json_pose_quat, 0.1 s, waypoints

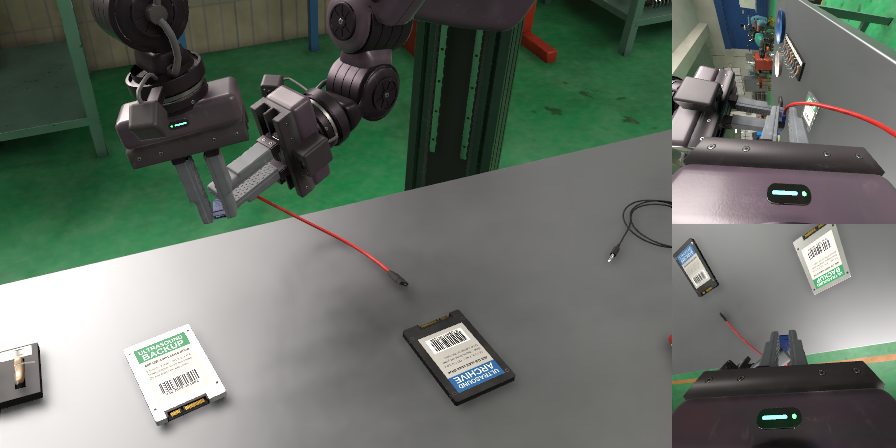R 574 -74 121, -3 22 -97, 52 -83 -21, 13. L 547 -81 115, 90 -36 -24, -21 12 -97, 13. Camera 1036 267 560, -70 -32 -64, -41 91 0
{"right": {"position": [0.574, -0.074, 0.121], "rotation": [0.113, -0.956, -0.269, -0.014], "gripper": 0.013}, "left": {"position": [0.547, -0.081, 0.115], "rotation": [0.357, -0.430, 0.658, -0.505], "gripper": 0.013}}

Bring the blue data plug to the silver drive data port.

{"right": {"position": [0.574, -0.075, 0.122], "rotation": [0.113, -0.955, -0.274, -0.015], "gripper": 0.000}, "left": {"position": [0.550, -0.081, 0.115], "rotation": [0.356, -0.431, 0.657, -0.505]}}
